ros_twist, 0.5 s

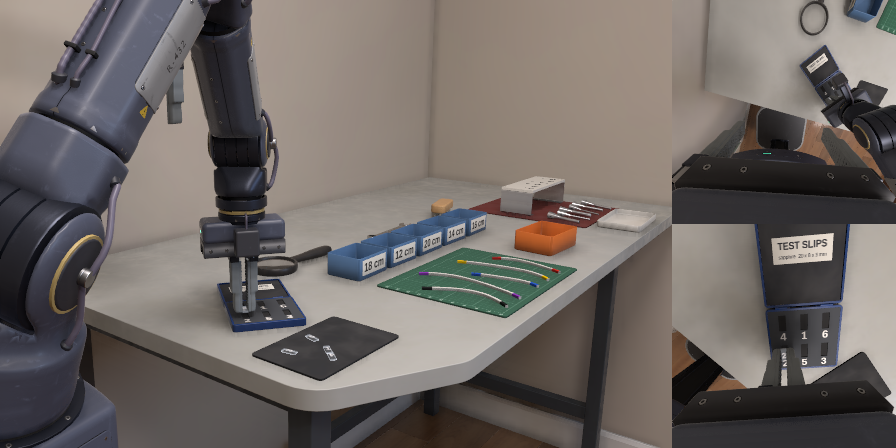R 450 -160 31, 0 -1 -100, 69 -73 0, 7. L 446 6 288, 0 0 -100, 0 -100 0, 110. Camera -301 -672 358, 87 43 -23, 44 -90 1

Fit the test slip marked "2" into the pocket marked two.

right_twist: {linear: {x: 0.001, y: 0.000, z: -0.009}, angular: {x: 0.01, y: 0.00, z: -0.01}}
right_gripper: {position: 0.004}
left_twist: {linear: {x: 0.000, y: 0.000, z: 0.000}, angular: {x: 0.00, y: 0.00, z: 0.00}}
left_gripper: {position: 0.110}
